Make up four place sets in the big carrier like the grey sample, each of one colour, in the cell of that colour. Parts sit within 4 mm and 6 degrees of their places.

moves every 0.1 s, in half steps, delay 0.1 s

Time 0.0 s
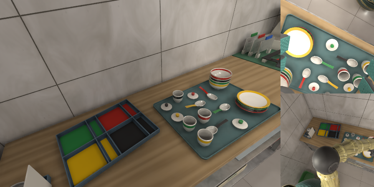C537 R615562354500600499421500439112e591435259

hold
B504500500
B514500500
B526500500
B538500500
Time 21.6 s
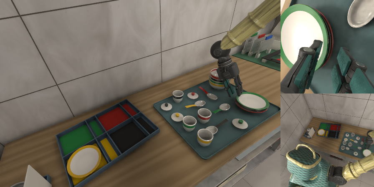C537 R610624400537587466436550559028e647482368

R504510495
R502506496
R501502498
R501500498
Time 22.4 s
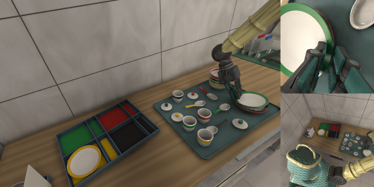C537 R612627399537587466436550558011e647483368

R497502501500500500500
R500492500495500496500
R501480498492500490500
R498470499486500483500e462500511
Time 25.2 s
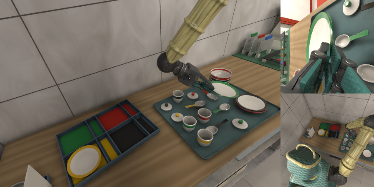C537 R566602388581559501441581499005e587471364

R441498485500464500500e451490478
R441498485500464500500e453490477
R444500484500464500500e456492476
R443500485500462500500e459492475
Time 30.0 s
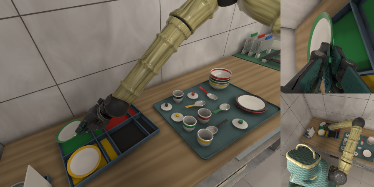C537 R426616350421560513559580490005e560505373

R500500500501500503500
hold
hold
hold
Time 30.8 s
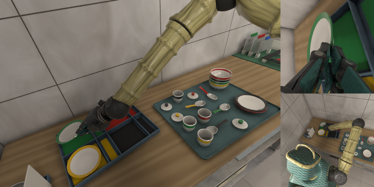C537 R426619350420559513558581491005e560509374

R504532495498500486500e480500491
R503528497498500484500e474488484
R503522499498500484500e469474475
R503518499498500486500
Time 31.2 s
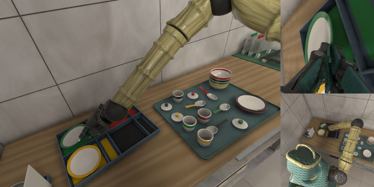C537 R427626350427567511567574490006e556510372

R498510499498500490500
R498508499499500493510
R497504501500500496507
R497502501
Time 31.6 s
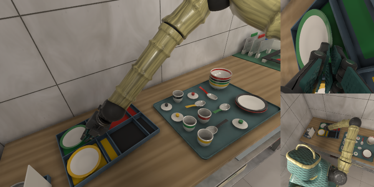C537 R428628350430571511570570489006e553507370

hold
hold
hold
hold
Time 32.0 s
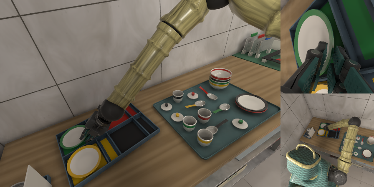C537 R427628350431572511571570489013e552506369

hold
R502500496
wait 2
R504498495
R507494494
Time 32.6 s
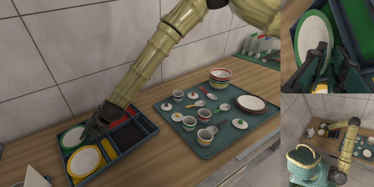C537 R427628350431572511571570489013e552506369

R514486493
R524476495
R536466503499506497500
R551462510499512497500
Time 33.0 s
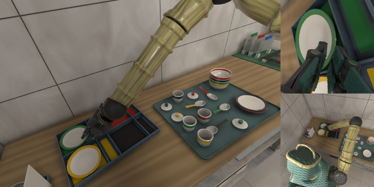C537 R431625349431572511571569488013e555503369

R574462511499522497500
R591464517499530497500
R601470519500534496500
R602478517500536496500e556464503
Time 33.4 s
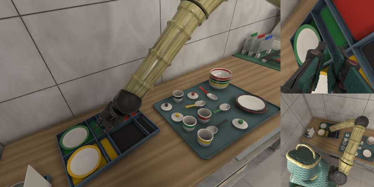C537 R449616352436573523569568475013e567494371

R597480517500538496500e551468503
R596484517498538495500e548474502
R593488518497538497500
R589490516497538497515
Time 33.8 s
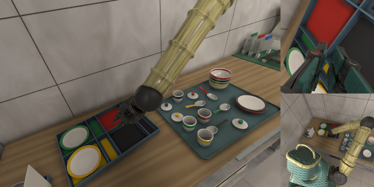C537 R471612356446575538561566455013e580488372

R586490514498538495500
R582494513498538495500
R579494514500540496500
R577496515497540497500
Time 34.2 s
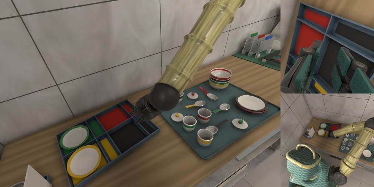C537 R490610359461577550547564439028e589484373

R575496514497538497500e528494502
R575496514497538497500e529496504
R574498511497538497500e527496503
R572498510497538497500e526496501
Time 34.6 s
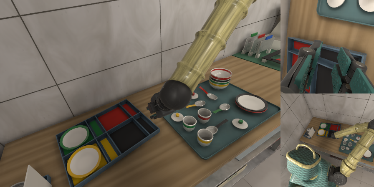C537 R507609362477579557528561426028e596483373

R572498510496540498500e528498502
R571498512496540498500e531498503
R573500513496538498500e533502504
R574500511496538498500e538504504
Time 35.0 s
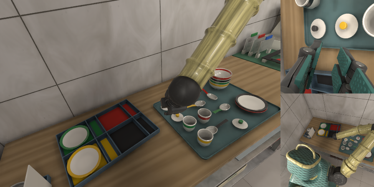C537 R523609364495581559506559419028e603483374

R574500511498538499500e540504503
R574502511498538499500e544506504
R576502512496538498500e549508504
R578502513496540498500e556508503
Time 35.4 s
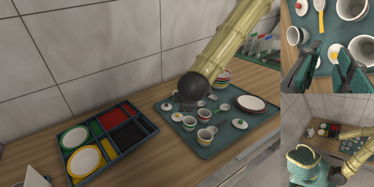C537 R539609366511582556483557420028e613484375

R580504512498538499500e560512503
R582504513497538501500e568512500
R584504514497538501500e575516499
R588508513497538501500e582522497
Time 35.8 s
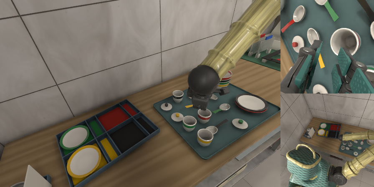C537 R557610369525584548460555426028e628486375

R592510515496538500500e589526492
R596512517497538501500e598526487
R601516515497538501500e609536483
R603518515497538501500e613546478
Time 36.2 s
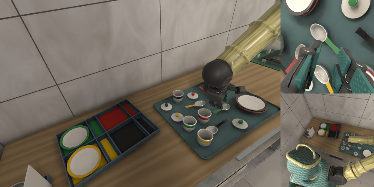C537 R578613372536585537440552439028e649492373

R601524515500536500500e610552475
R596530515500534500500e603556472
R576532512500526500500e581550475
R554528507500518500500
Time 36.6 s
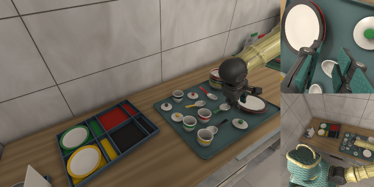C537 R599618375543587525425550456028e674504367

R527516503
hold
hold
hold
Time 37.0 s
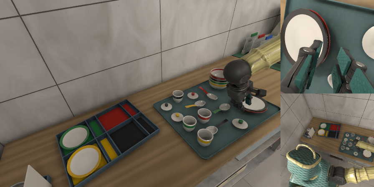C537 R604621375544587523423550460028e682509364

hold
hold
R500498500
hold
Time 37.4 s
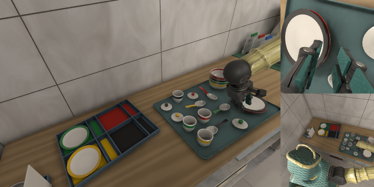C537 R605621376544587523423550460028e682509364

R500498500
hold
hold
hold
R503510503
